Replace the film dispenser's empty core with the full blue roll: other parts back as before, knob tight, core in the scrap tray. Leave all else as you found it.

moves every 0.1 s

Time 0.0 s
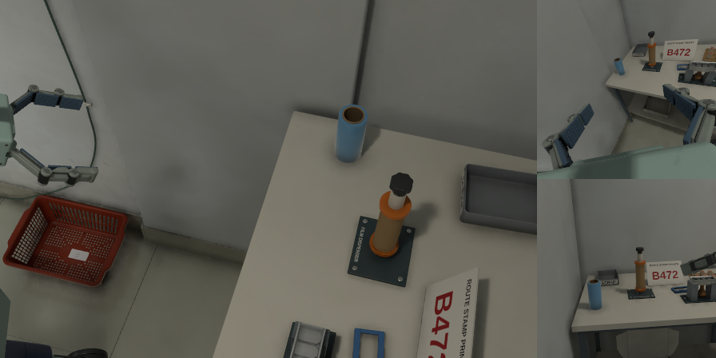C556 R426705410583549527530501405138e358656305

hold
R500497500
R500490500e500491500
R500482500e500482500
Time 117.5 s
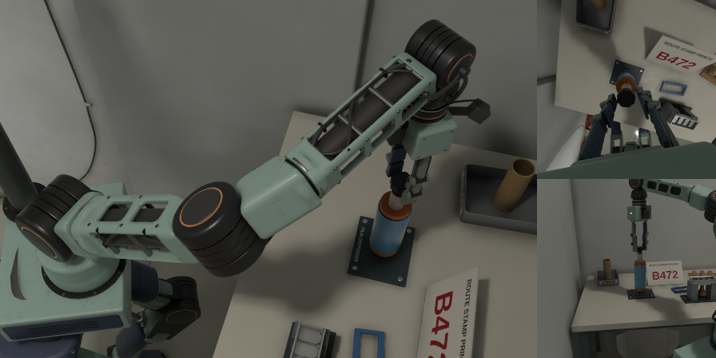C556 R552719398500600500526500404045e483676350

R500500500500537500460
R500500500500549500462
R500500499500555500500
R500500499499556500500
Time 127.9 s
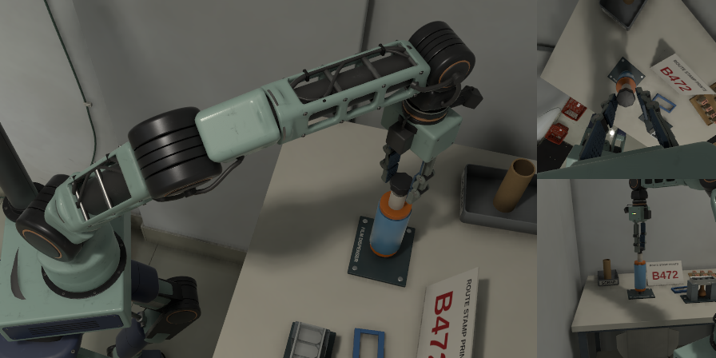C556 R552719398500600501567500426046e471657364

R500500500499451500500
R500500500500445500500
R500500500500445500500
R499500500500445500500e505507492
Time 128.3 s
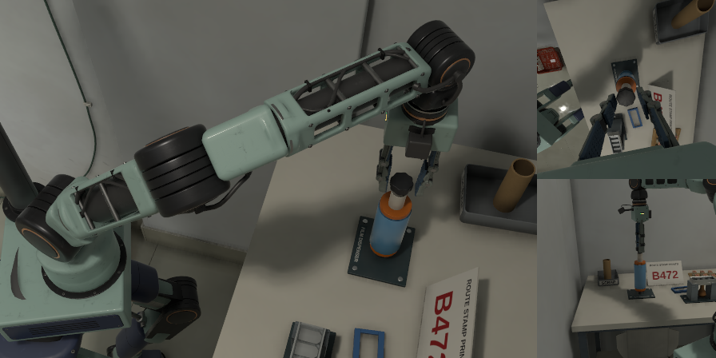C556 R552719398500600500600500495046e473660360

R500500501500445500500
R500501500500444501500
R500501500500444501500
R500500500500444500500
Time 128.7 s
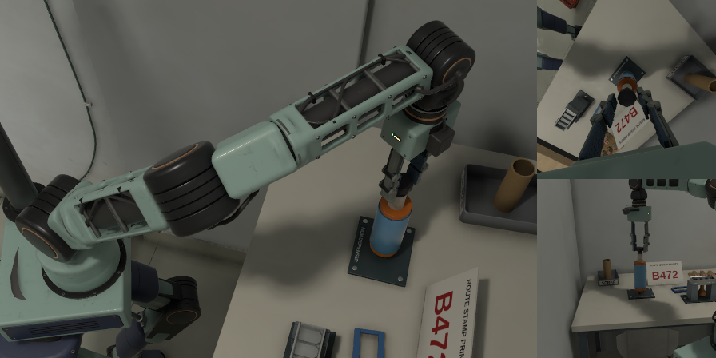C556 R552719398500600500571500571046e476664356

R500500500500445500500
R500500500500445500500
R500500501500445500500
R500500501500446500500
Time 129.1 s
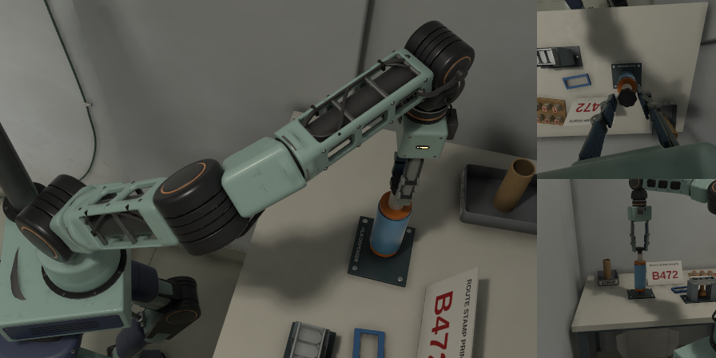C556 R552719398500600500505500600046e478668353

R500500500500446501500
R500501500500445501500
R500501500500446500500
R500500500500444500500
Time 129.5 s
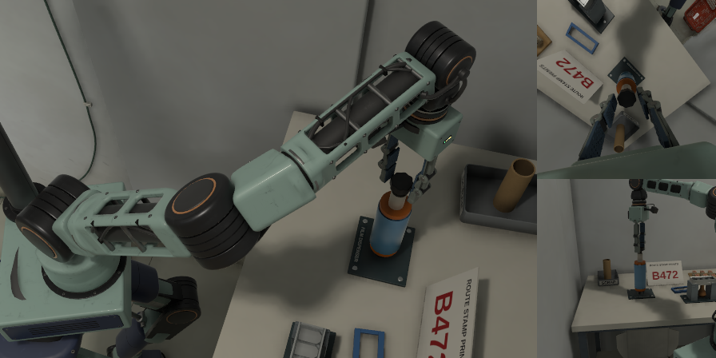C556 R552719398500600501424500564046e482673351

R500500500500444500500e502504499
R500500500500445500500
R500500500499445500500e498499500
R501500500500445500500
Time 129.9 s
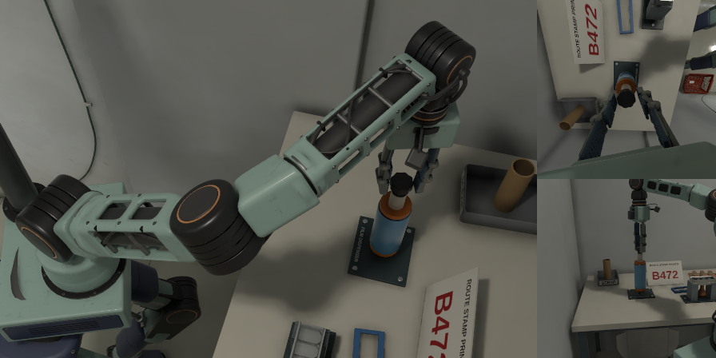C556 R552719398500600500401500486046e482675350

R500499501500445500500e498497500
R500501500500445500500
R499500500500445500500e499500500
R500501499500445500500e499500500
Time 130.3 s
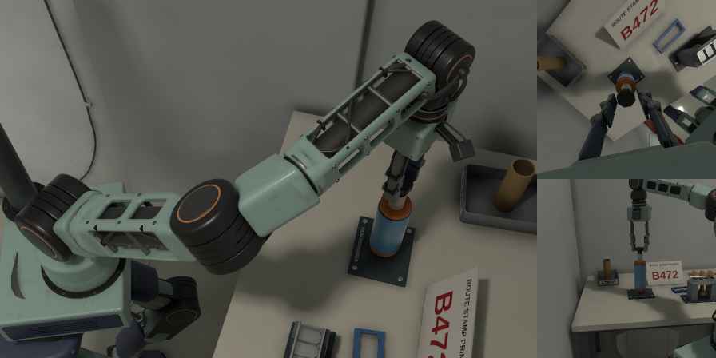C556 R552719398500600500444500417046e483675350

R500499500500445500500
R500500500500445500500
R501500500500449500500
R500500500500467500500
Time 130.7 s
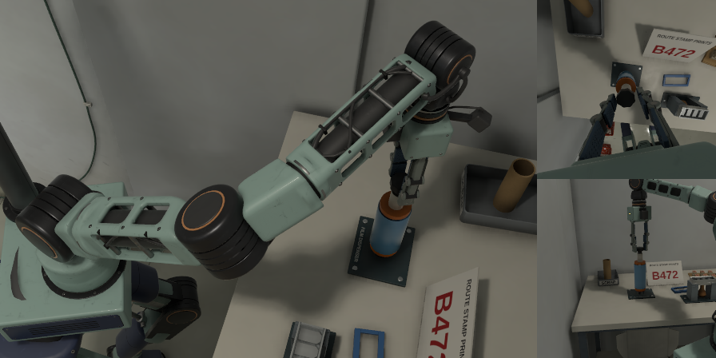C556 R552719398500600500522500402046e484678349

R500500500500488500500
R500500500
hold
R500500500500502500460
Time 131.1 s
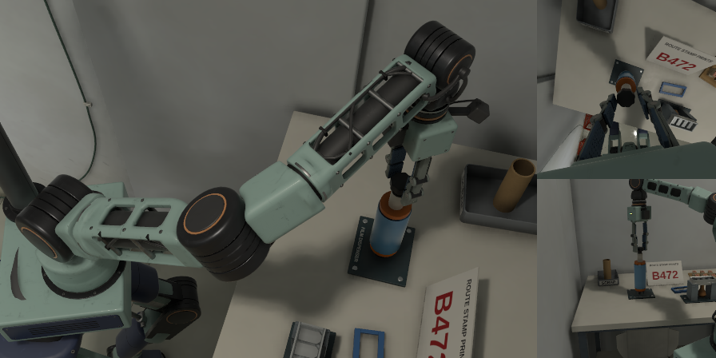C556 R552719398500600500532500405046e484678349

R500500500500510500460
R500500500500522500460
R500500500500537500500
R500500500500549500500
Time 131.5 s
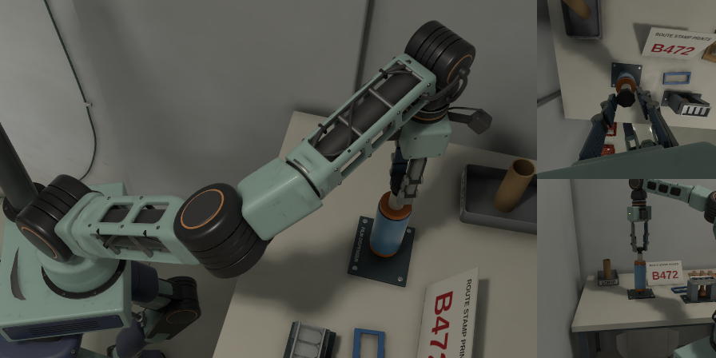C556 R552719398500600500500500400039e483676350

R500500500500554500461
R500500499500556500500
R500500499500554500500
R500500499499555500500
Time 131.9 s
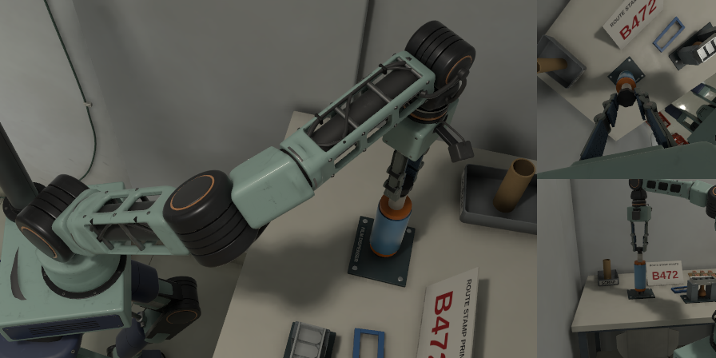C556 R552719398500600501426500432036e480671352

R500500499499555500500
R500500498499556500500
R500500498499555500500
R500500498499556500500
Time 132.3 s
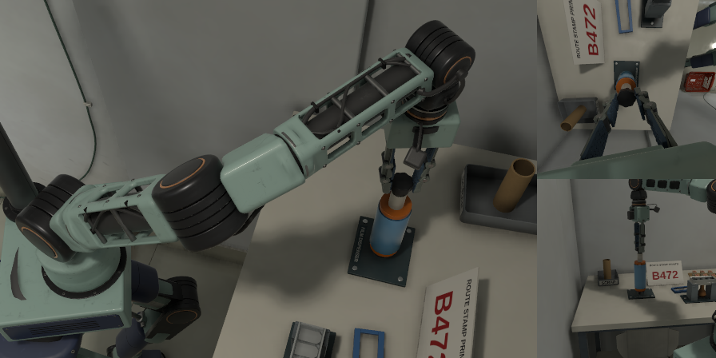C556 R552719398500600501400500509036e477667354

R500500498499555500500
R500500498500555500500
R499500498500555500500
R499500498499556500500
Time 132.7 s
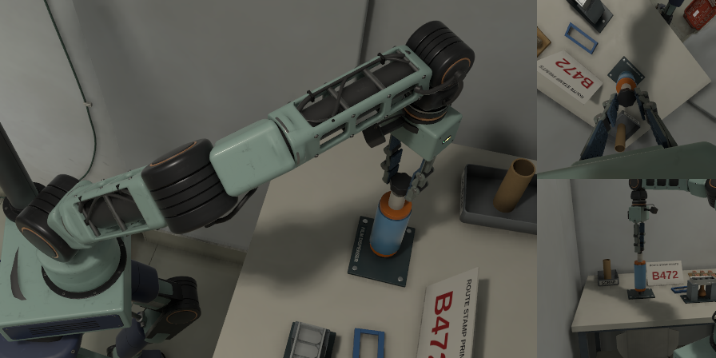C556 R552719398501600501440500580035e475662357

R499500498499555501500
R499500498500555501500
R499500498500556500500e494490512
R499500499500555500500e496493508
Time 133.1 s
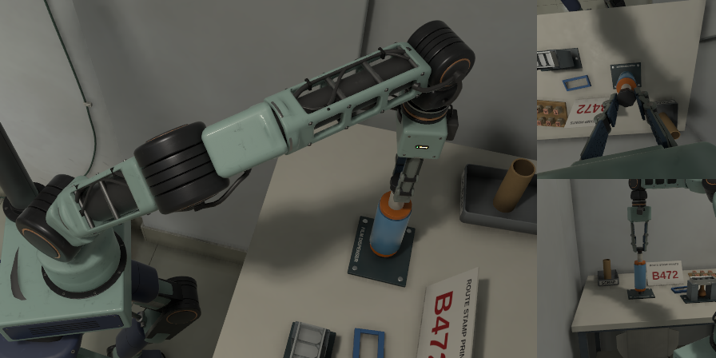C556 R552719398500600500519500598035e472658362

R499500499500556500500
R499500499500555500500e500499500
R499500499500556500500
R499500499500556500500e500500500
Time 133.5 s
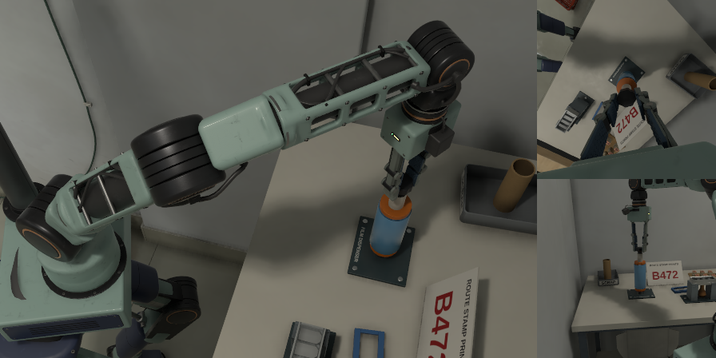C556 R552719398500600500585500552035e471657363

R499500499500556500500
R500500499500555500500e500500500
R500500499500555500500e502502498
R500500499500555500500
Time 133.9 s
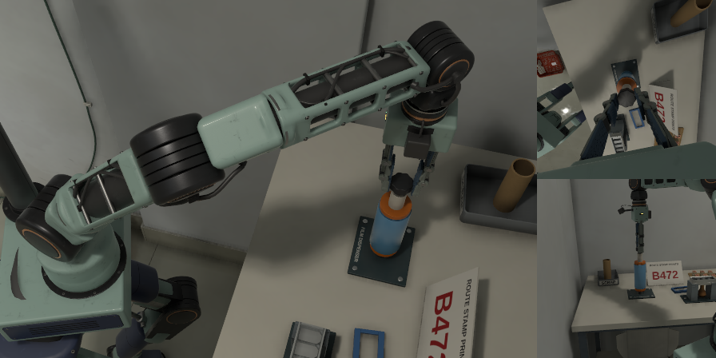C556 R552720398500600500596500470035e472658363

R500500499500554500500
R500500499500550500500
R500500499500533500500
hold
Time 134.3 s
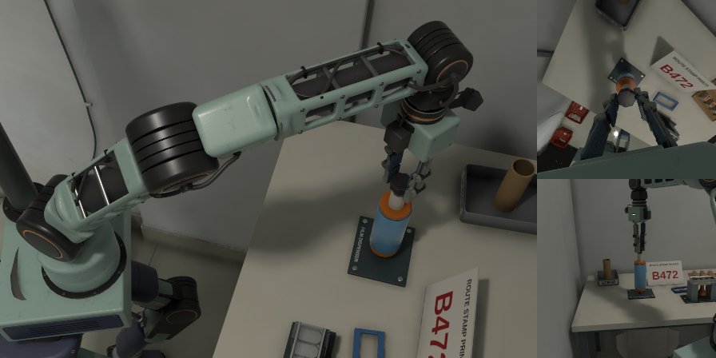C556 R552720398500600500556500417035e470656366

R500500499500502501500
hold
hold
R500500499500490500510
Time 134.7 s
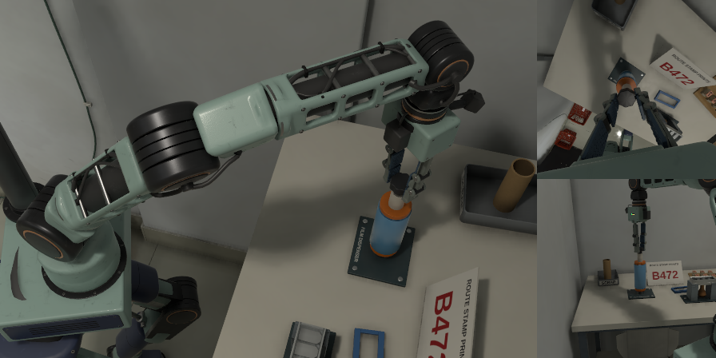C556 R552720398500600500554500416035e470656366

R500500499500478500500
R500500499500464500500
R500500501500452500500
R500500501500449501500
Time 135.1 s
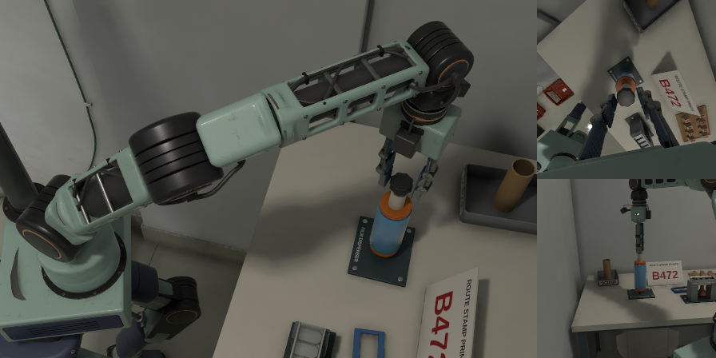C556 R552719398501600500589500454046e471658363

R500500500500449501500
R500500500500449500500
R500500500500447500500
R500500501500447500500
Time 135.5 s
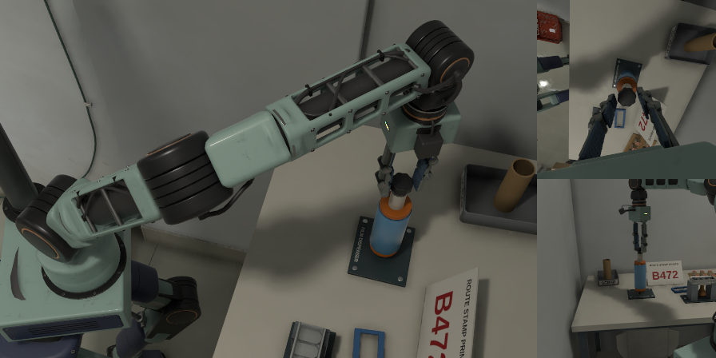C556 R552719398500600500598500521046e474661359

R500500500500448500500
R500500500500447500500
R500501500500447501500
R500501500500448501500
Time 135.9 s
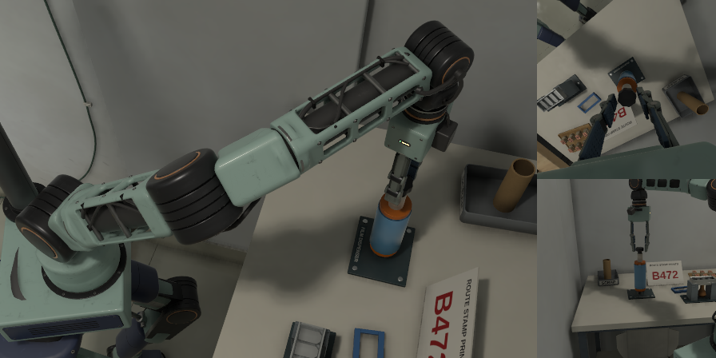C556 R552720398500600500546500589046e477666355

R500500500500447500500
R500500500500448500500
R500500500500447500500
R500500500500448500500
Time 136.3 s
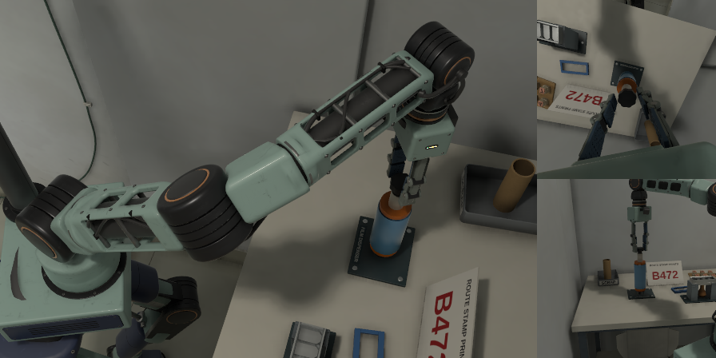C556 R552720398500600500468500595046e480670352

R500500500500448500500
R500500501500447500500
R500500501500452500500
R500500500499470500500
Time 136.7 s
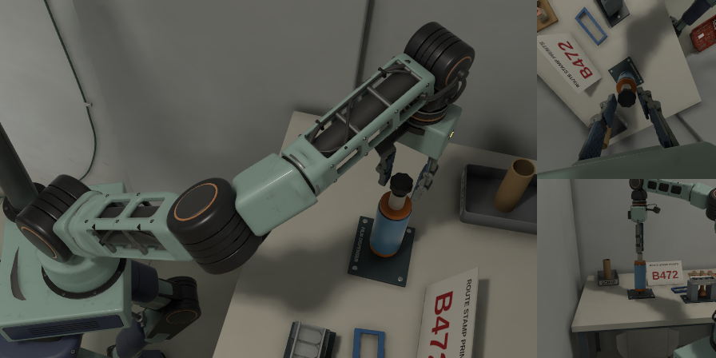C556 R552719398500600501415500553046e482675350

R500500500499489500500
hold
hold
R500500500500510500460
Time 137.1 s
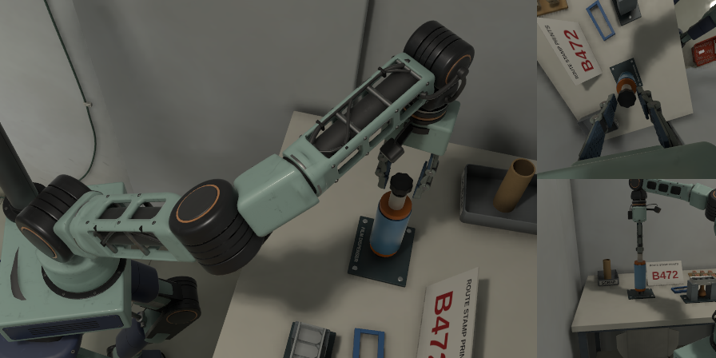C556 R552719398500600500407500537046e482675350

R500500500500522500460
R500500500500534500460
R500500500500543500460
R500500500500547500500
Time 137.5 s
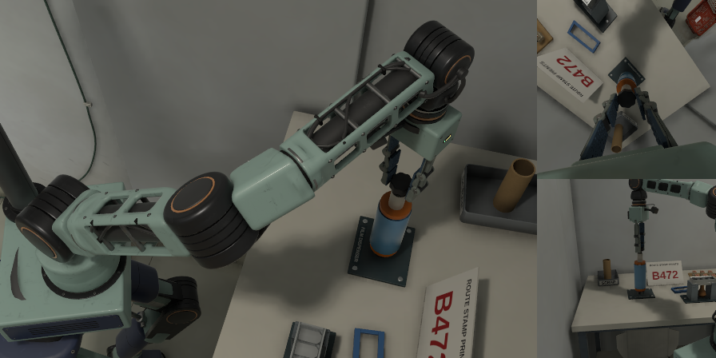C556 R552720398500600500428500569036e481672351

R501500500500547500500e496493503
R501500500500547500500
R501500499500548500500
R501500499500548499500
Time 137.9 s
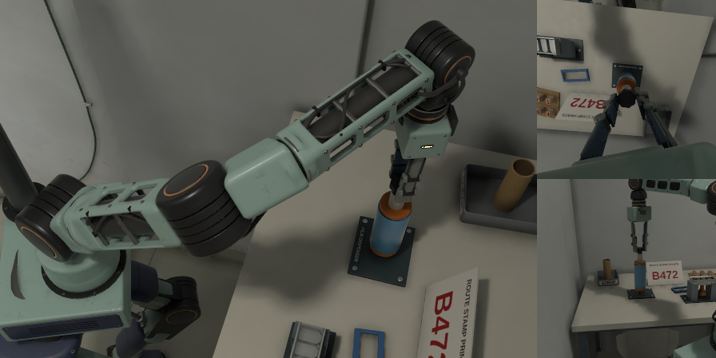C556 R552720398500600500501500600036e479668353

R501500499500547499500
R501500499500549500500
R501500498500548500500
R501500498500548499500
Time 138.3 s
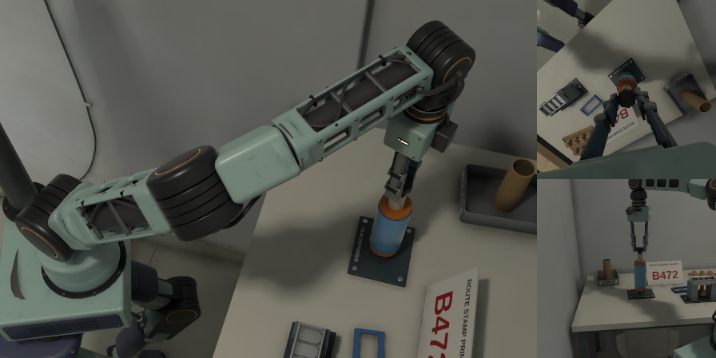C556 R552720398499600501566500575036e476664356

R500500498499548499500
R500500498499548500500
R500500498500545500500
R500500497500528500500
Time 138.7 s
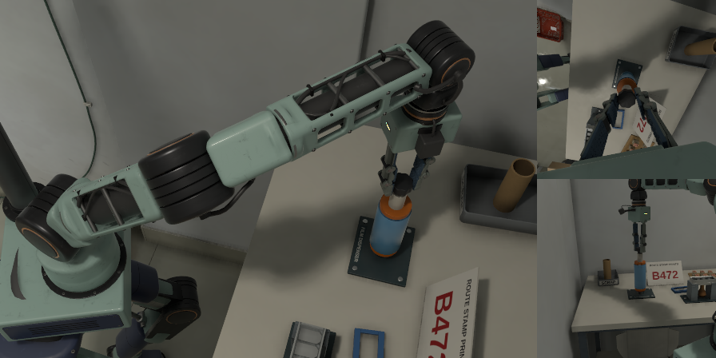C556 R552720399500600501599500517036e474661359

R500500498499512500500
hold
hold
hold
hold
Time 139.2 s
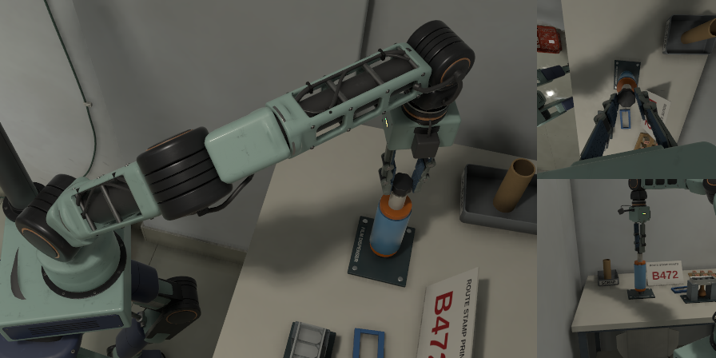C556 R552720398500600500600500508036e474660360

R499500499500525500500
R499500499500544500500
R500500500500532500500
R500500500500513500500
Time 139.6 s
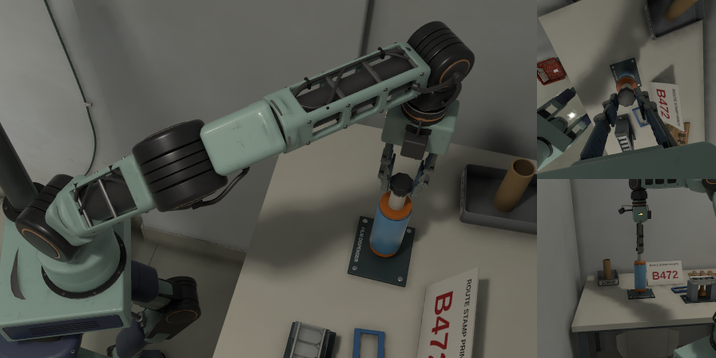C556 R552720398500600500595500468036e472658362

R500500500500504500500
hold
hold
R500500501500501500534
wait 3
